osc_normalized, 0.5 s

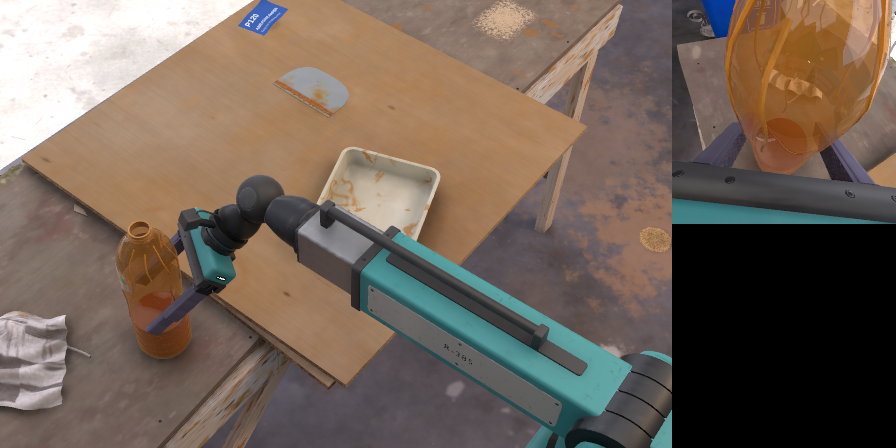R 755 188 121, 37 62 -69, 86 -51 0, 89. Camera 7 641 1343, 40 -49 -77, -76 -65 2

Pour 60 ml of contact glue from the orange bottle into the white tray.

[0.017, -0.077, 0.372, -0.002, 0.004, 0.002, -0.32]
